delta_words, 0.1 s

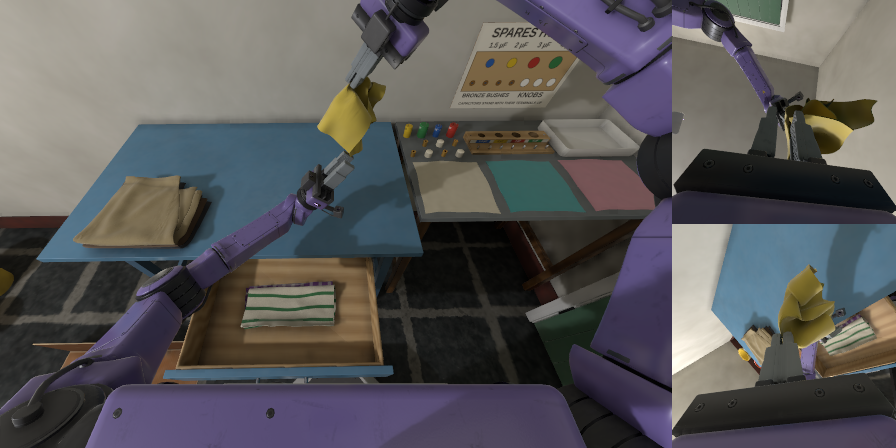R 36 205 463, -43 85 30, 70 53 -48, 2. L 22 362 418, 62 -78 1, -1 0 100, 21. Base. Head 0 55. Camera 1444, 0 82 57, 100 0 0

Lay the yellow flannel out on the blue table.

R right 0 tipaway 0 close 1 L right 10 up 4 B500500500
